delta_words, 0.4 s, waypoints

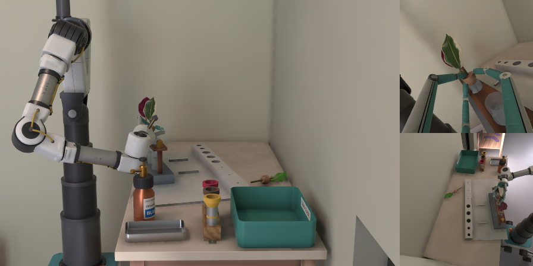R -194 515 2221, 5 2 100, 46 89 -4, 23, tips 0 -7 199, 23 12 200, -19 9 199. Base. Camera 705, 0 24 97, 100 0 0

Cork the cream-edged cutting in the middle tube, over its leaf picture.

R up 1 tipaway 0 open 2t500499500i501500500m499500500 B500500500
